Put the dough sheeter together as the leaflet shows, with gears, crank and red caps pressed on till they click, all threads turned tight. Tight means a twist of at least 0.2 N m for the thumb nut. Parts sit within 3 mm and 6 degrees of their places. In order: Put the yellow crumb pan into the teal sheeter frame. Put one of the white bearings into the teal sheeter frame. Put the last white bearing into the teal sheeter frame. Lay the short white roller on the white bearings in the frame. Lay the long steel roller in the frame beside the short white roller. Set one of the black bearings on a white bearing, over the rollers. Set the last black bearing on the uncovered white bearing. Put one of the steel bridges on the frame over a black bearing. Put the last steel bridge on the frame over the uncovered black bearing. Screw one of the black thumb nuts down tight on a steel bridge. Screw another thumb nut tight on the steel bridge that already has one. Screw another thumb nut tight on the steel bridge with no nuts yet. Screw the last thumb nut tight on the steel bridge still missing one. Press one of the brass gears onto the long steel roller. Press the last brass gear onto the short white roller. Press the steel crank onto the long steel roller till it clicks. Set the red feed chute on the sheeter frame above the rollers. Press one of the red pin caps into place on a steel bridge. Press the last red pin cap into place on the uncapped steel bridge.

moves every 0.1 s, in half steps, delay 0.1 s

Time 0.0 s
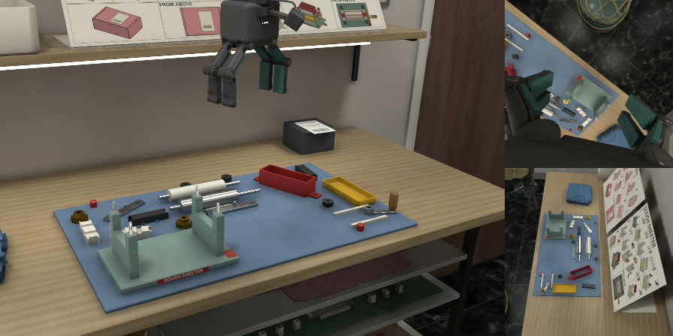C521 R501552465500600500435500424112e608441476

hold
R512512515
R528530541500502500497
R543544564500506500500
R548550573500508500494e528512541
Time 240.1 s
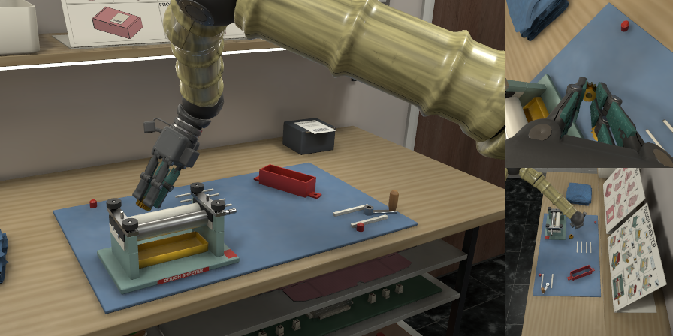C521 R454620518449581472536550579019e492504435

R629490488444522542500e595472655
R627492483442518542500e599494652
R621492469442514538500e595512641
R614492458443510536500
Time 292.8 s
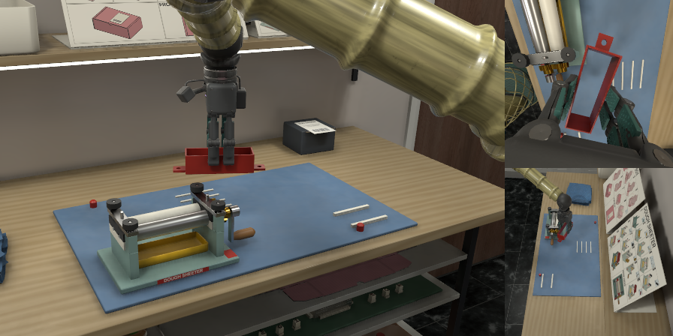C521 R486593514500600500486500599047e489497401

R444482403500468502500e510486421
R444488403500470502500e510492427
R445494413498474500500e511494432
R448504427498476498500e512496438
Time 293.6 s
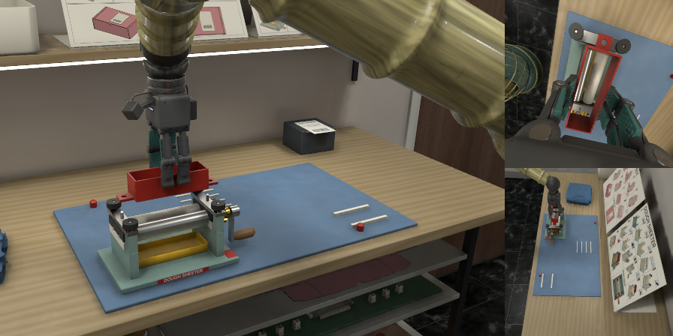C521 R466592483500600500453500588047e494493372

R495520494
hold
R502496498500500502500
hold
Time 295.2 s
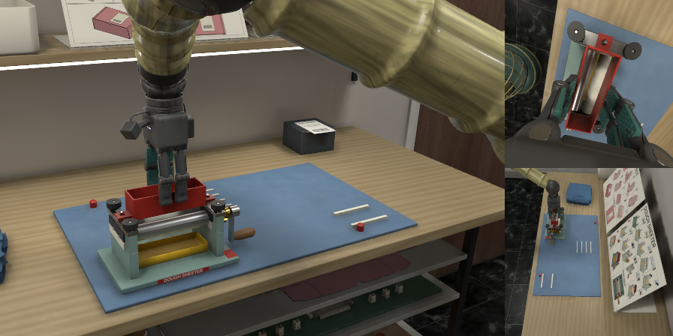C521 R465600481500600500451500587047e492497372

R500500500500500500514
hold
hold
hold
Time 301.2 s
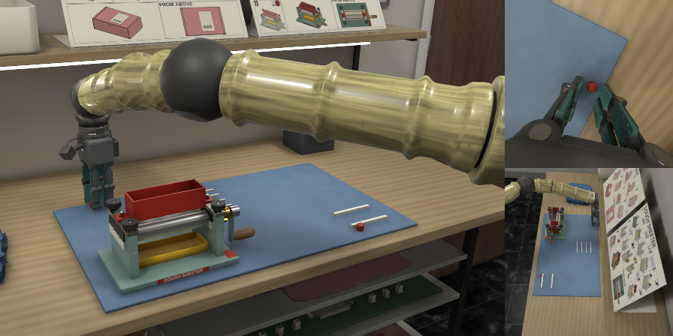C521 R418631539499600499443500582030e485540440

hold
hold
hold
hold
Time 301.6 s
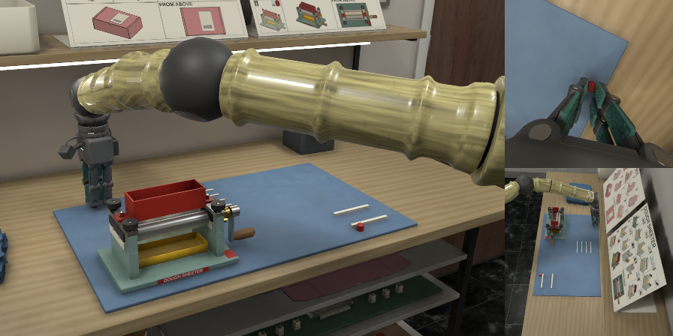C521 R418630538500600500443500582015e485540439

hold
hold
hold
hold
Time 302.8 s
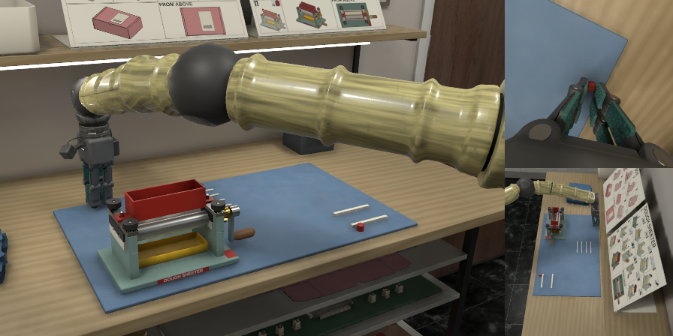C521 R418630539499600499442500582015e487544445

hold
R506496499504500500500
R512484495506500501500
R518478484508502503500e482470444
R528474475511502505500
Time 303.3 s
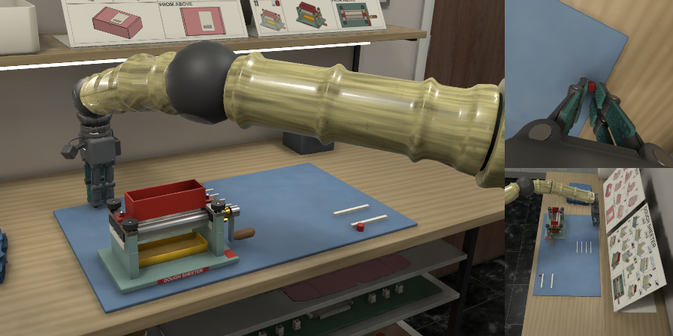C521 R419630540499600501443499582015e486541442

R534472462
R542464457
R557454452498502498500
R571448446496502496500e498456462
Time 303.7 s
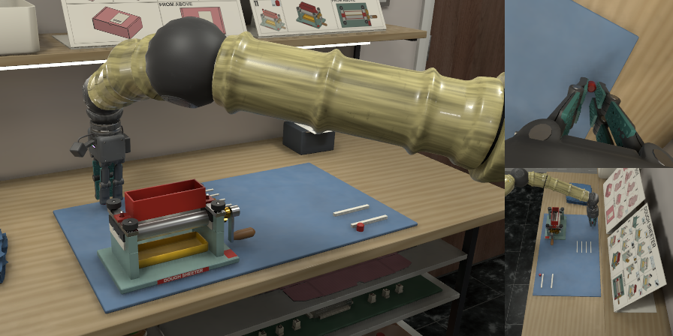C521 R426626535496600505443493582015e482530426

R578444443493502495500
R580444443493504495500
R581446447
R581448451496504496500e509452457
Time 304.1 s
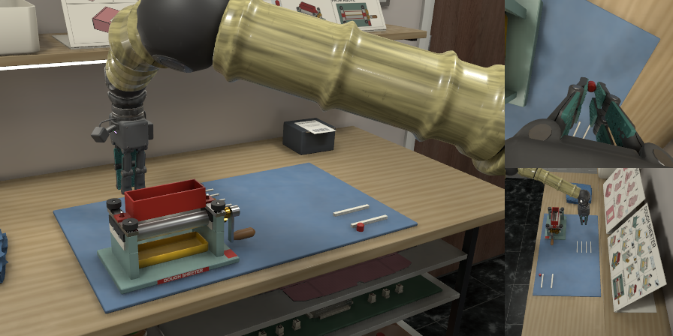C521 R442614523497600502445497584015e483516413

R582452457496504496500
R580454459496504496500
R583446451498504496500
R584440443500504498500e522446439
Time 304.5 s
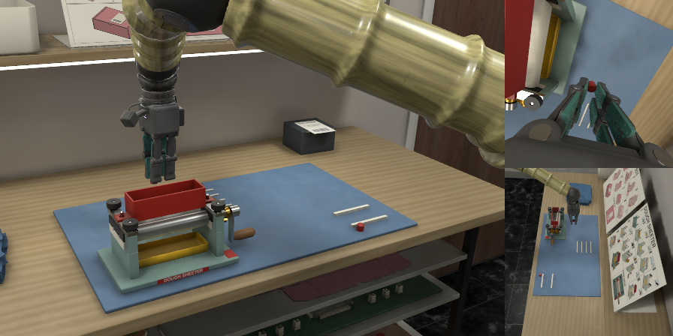C521 R459603513498600500447499585015e487503402

R582444439e522454439
R576454442498502498500e524458443
R567474451e521466452
R558492460498502498500
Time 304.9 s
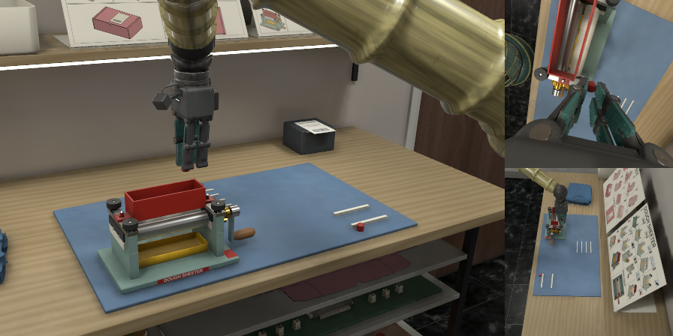C521 R476591500498600501449499586015e492491389

R541512468500502498500
R524530477500502498500
R509542489
R502542498e489520507
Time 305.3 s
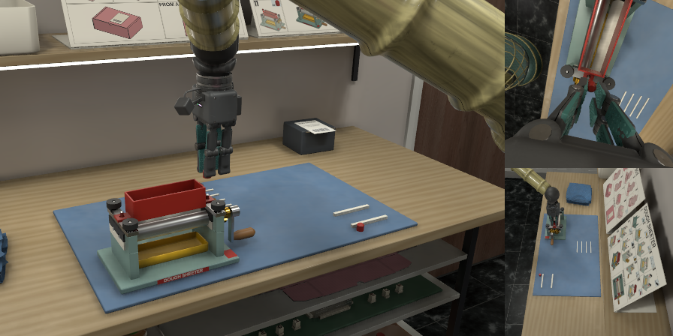C521 R485592494499600500450499587015e494489383

R502526500e490516505
hold
hold
hold
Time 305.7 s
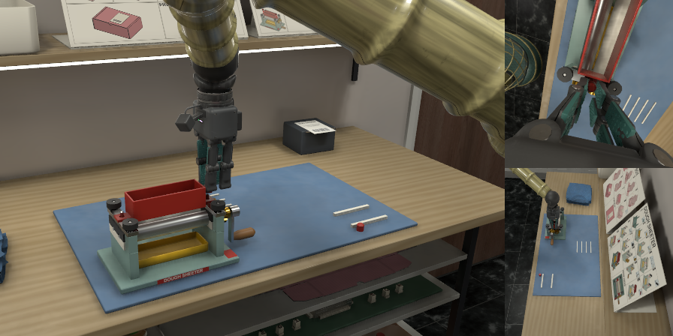C521 R486600494500600500451500587015e493491384

hold
hold
hold
R500496498
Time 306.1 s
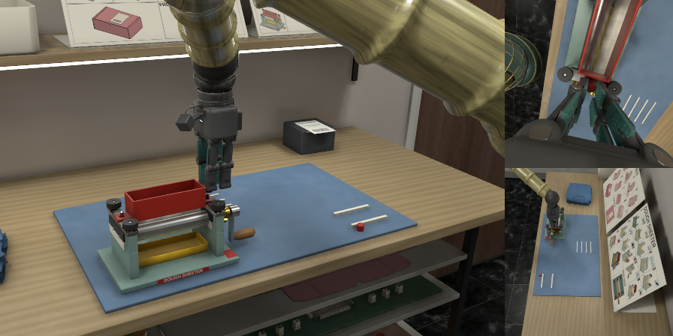C521 R486599493499600500451500587015e493491384

hold
R500498498
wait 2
R502500498
R500504498
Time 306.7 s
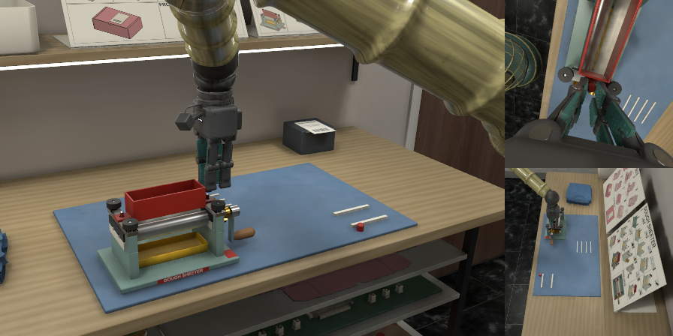C521 R486599493499600500451500587015e493491384

R500506498
R500508498
R500510498
R500510498
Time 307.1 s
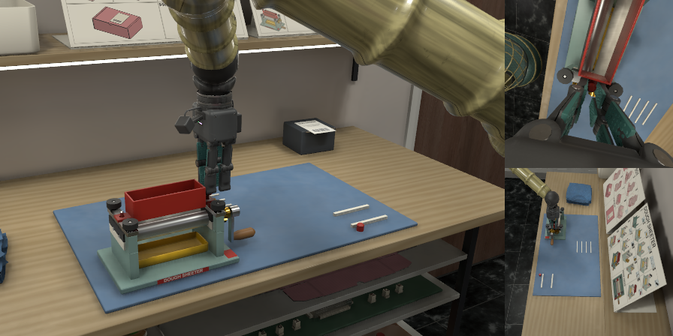C521 R486601493499600500451500587015e493492384

R500514498
R500518498
R500500500
hold
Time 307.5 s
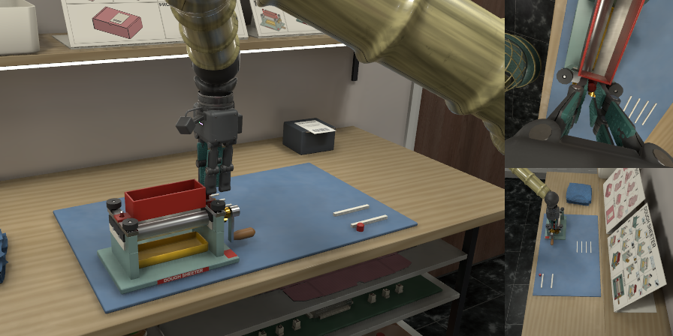C521 R486601493498600500451499587015e493491385

hold
hold
hold
hold
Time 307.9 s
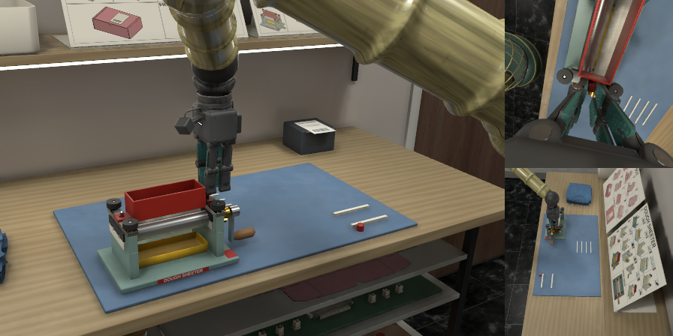C521 R486601493499600500451500587015e493491384

R500500498
R502502498
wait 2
R502500502
hold
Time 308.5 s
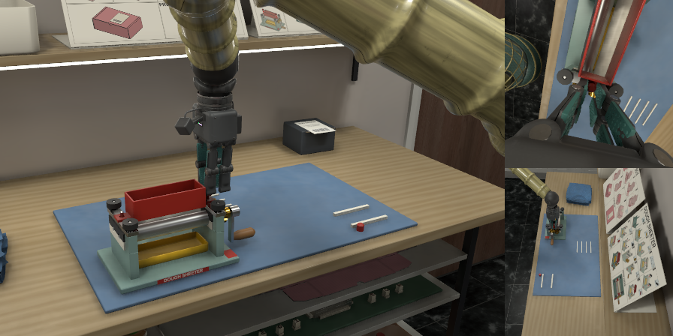C521 R486601493499600500451500587015e493491384

R500500502
hold
R498502500
R500502498
hold
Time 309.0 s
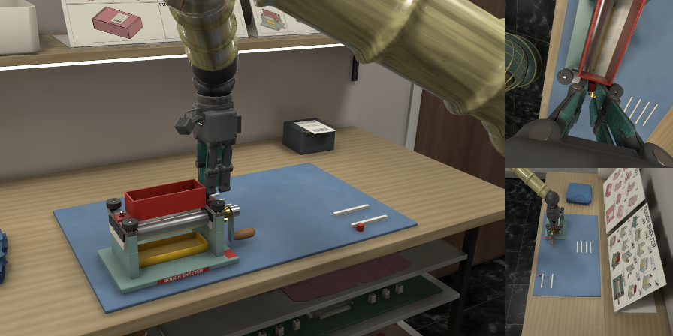C521 R486601493499600499450500587015e493491385

hold
R502500498
R502500500
hold
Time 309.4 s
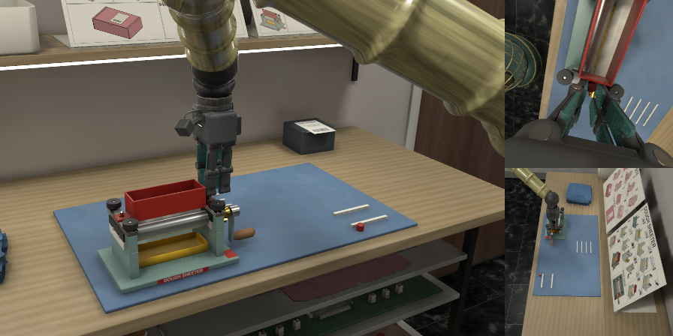C521 R486601493499600500451500587015e493491384

R500504502
R500508500
R502510500
R502508500
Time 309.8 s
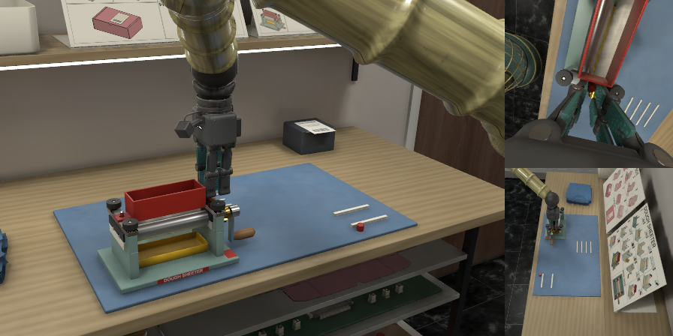C521 R486603493499600500450500587015e492492385

hold
hold
R500510500
R500514500
R500518500
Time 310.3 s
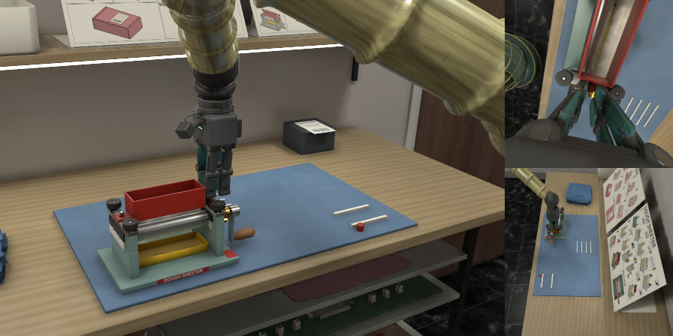C521 R486603493499600500451500587015e492492385

R500522500
hold
hold
hold
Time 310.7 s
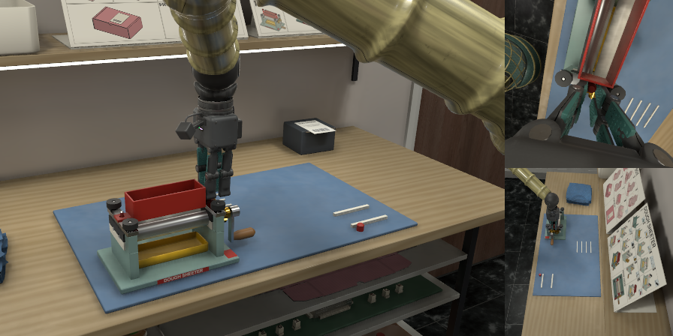C521 R486603493498600500450500587015e492491386

hold
R502510502e493514495
R502502502500500498511
R502500500
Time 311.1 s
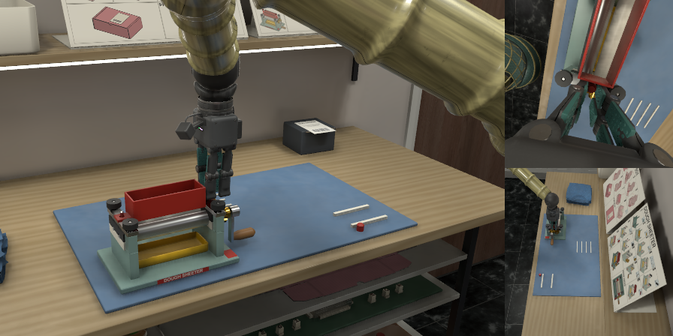C521 R486603493499600499450500587015e492492385

R500500500502500498500
hold
hold
hold
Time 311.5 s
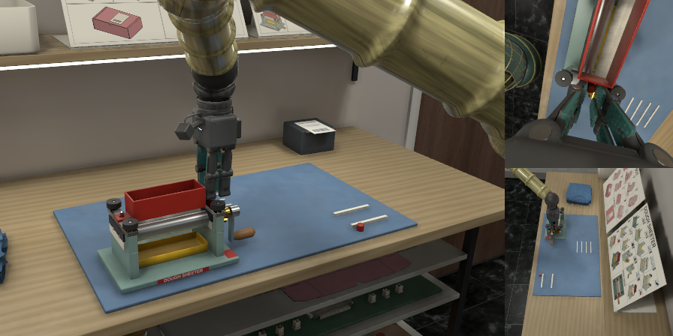C521 R486603493499600500451500587022e492492385

R502498500
R502492498
R502486498
R500480500
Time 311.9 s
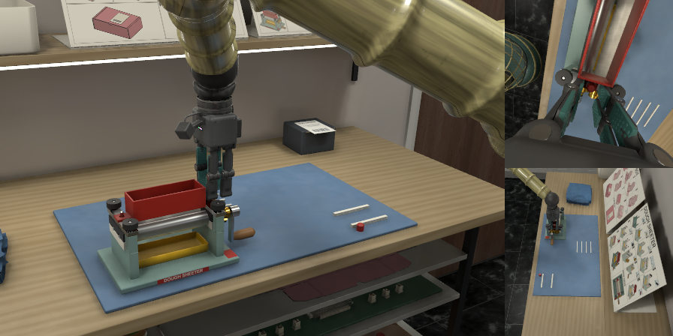C521 R486602493500600500451500587026e492492385

R500480500
R500488500
hold
hold
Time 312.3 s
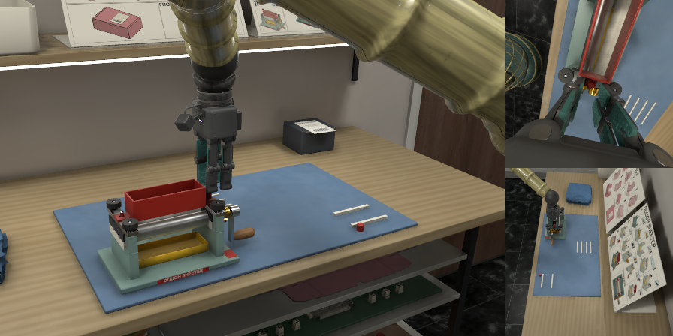C521 R486599493500600500451500587026e493490384

R502500498500500500474
hold
hold
R500500500
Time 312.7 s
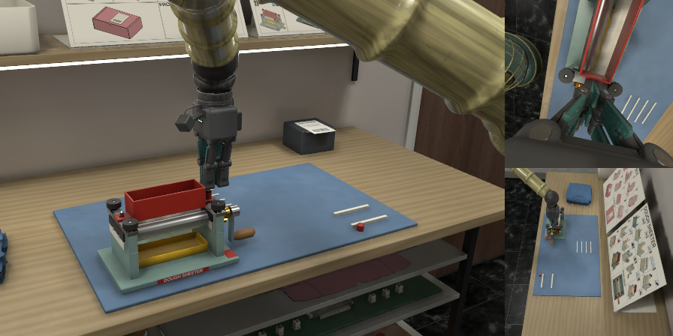C521 R486599493500600500451500587000e493490384

R500502500
R500506500
R500510500
R500510500
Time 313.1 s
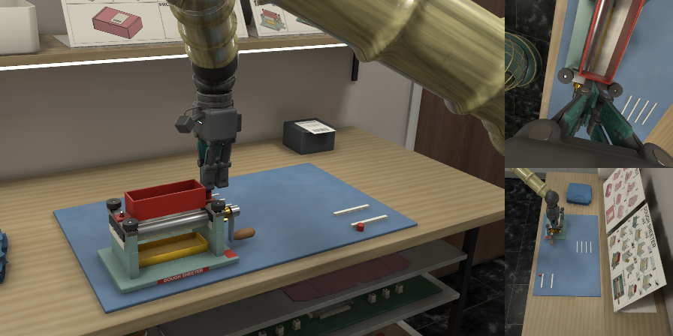C521 R486600493500600500451500587000e493491384

R500510498
R500516498e494514499
R500520500
R500524500
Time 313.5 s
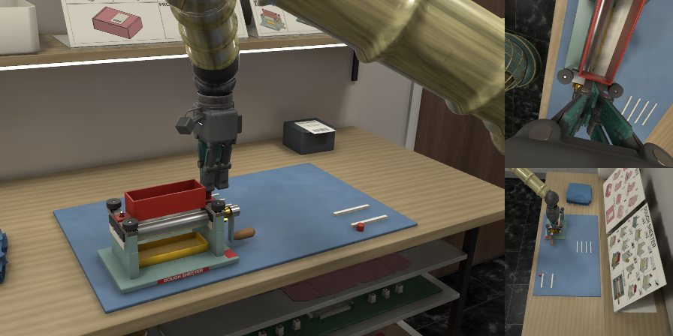C521 R486601493499600500450499587000e493491384

R500526500
hold
hold
R500516500
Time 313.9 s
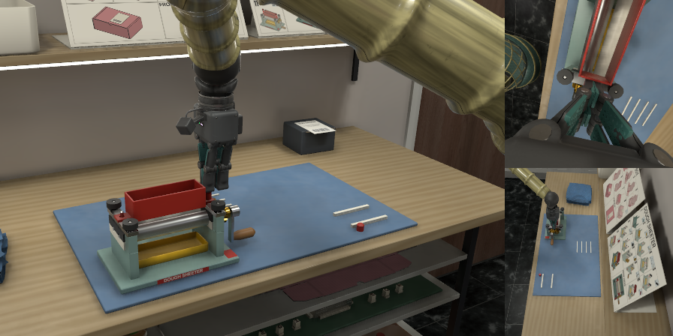C521 R486601493498600500450499587000e493491385

R500506500
R500496500
R500490500
R500488500
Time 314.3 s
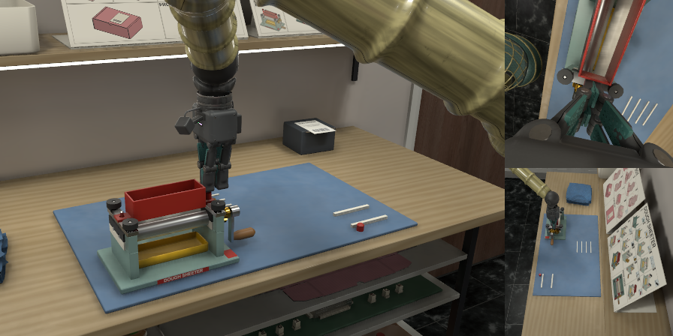C521 R486601493499600500450500587000e493491384

R502492498500500500526
hold
hold
hold
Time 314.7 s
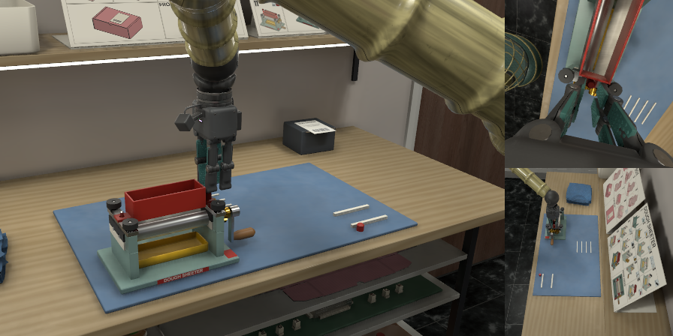C521 R486599493500600500451500587026e493490384

R502502500
R502508500
R500514500e492512501
R500516500
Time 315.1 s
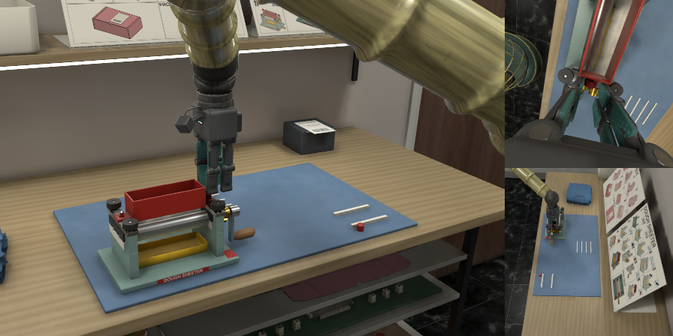C521 R486600493500600500450500587026e493490384

R500512498
hold
hold
R500498500500500500483
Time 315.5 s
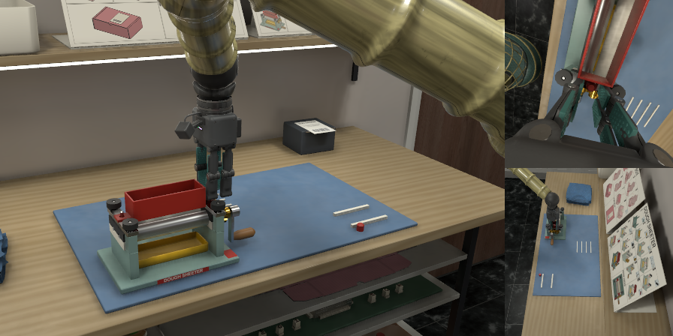C521 R486603493500600500451500587026e492492385

R500500500
hold
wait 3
R500494500
R500488500
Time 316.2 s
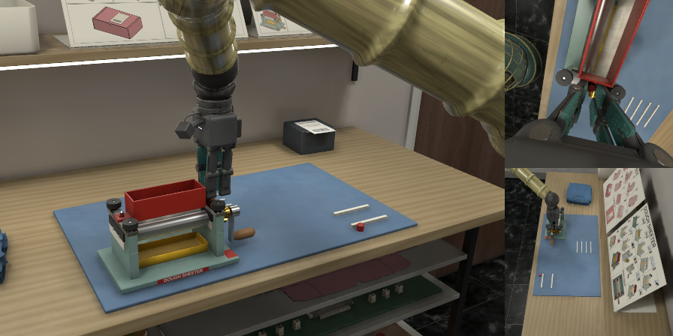C521 R486603493500600500450500587015e492492385

hold
hold
R500494500
R500498500500502502511
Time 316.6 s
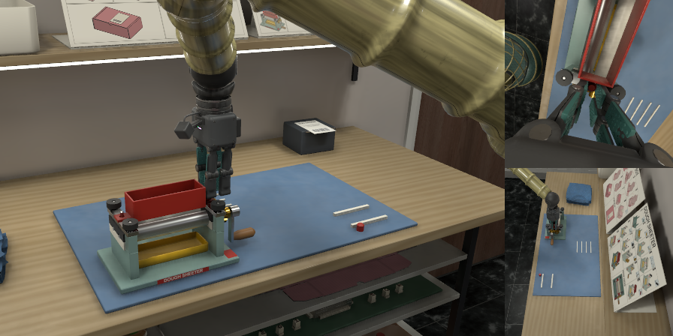C521 R486603493500600500450501587015e492492384

R500500500
hold
hold
R502496498
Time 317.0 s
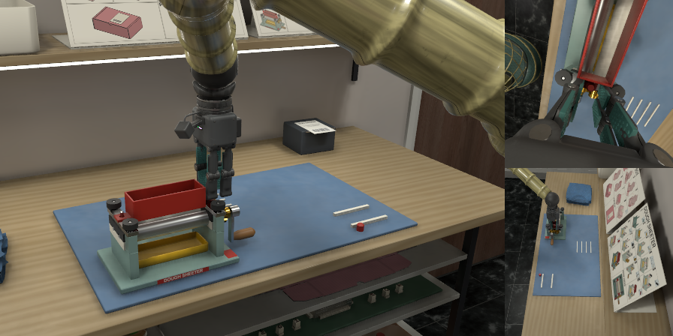C521 R486603493500600500451500587026e492492385

R502476500
R502454500e511484487
R504446500500502500500e510484485
R512456501500506500500
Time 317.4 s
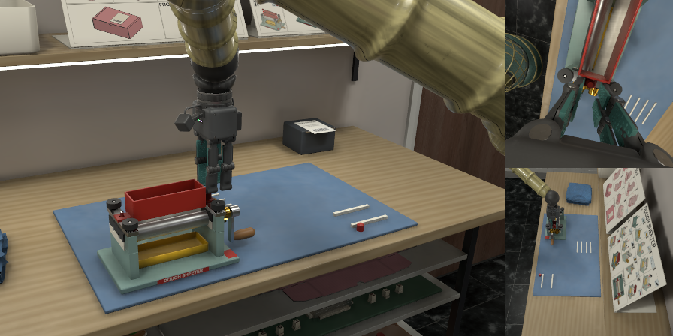C521 R486598493499600500451500587026e493490384

R531478507500518500500
R556500514500532500508
R583520519500548500500e490514523
R603534523500560500514e483524534
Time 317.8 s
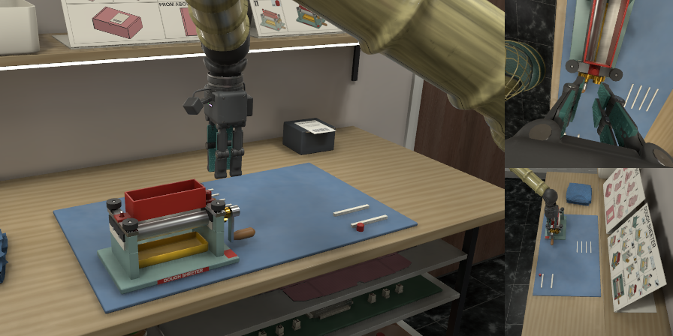C521 R492593495499600500463500593027e495488384

R611542524500570500500e481530544
R613544526500574498506e482532554
R615544526500578498500e482534562
R615542526500580498506e483534570
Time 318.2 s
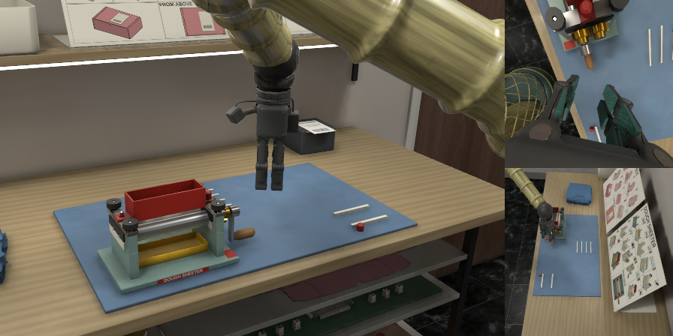C521 R515601500499600500512500599047e491493393

R615542524500580500500e486536580
R615544524500578500500e491536587
R613544526500574498500e496536595
R609544527502568498500e502536598
